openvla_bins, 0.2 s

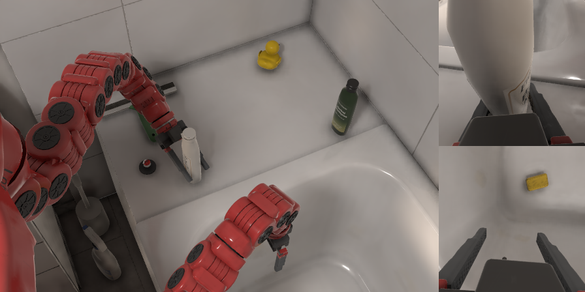R 122 254 1354, 0 55 83, 41 76 -50, 80. L -60 68 1487, 54 83 11, -76 55 -35, 46. Camera 1322, -1 -55 -84

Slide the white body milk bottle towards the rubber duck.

128 128 128 128 128 128 255 129 126 129 128 127 127 116
